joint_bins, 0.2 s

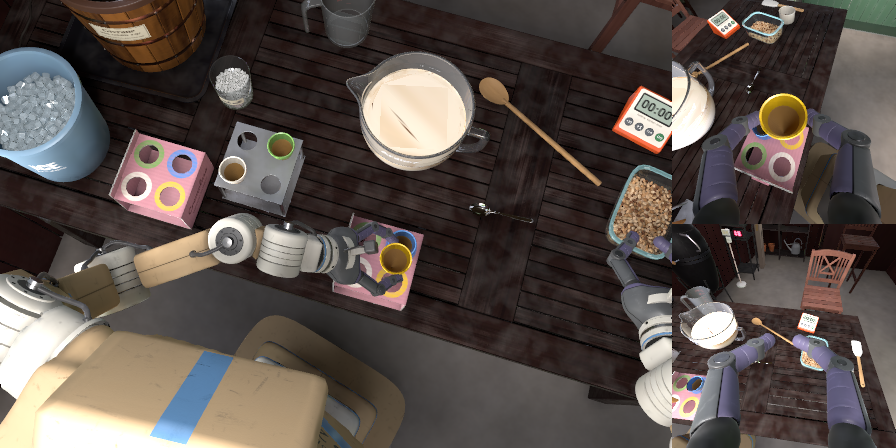R joints 30 40 0 108 -69 -35 163, 550 -320 471, 81 30 -50, 35 -94 0, 20, tips 0 -19 146, 0 18 147. L joints 13 11 -40 102 -34 -48 120, 387 -22 263, 45 -60 -66, -80 -59 -1, 46, tips 0 31 146, 0 -32 147. Torso joints 705. Base. Camera 155 -59 1389, 20 13 -97, 52 -85 -1

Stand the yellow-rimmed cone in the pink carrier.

128 128 128 128 128 128 128 41 128 128 128 128 128 128 128 124 123 118 133 134 120 63 128 128 128 128 128 128 128 128 128 128
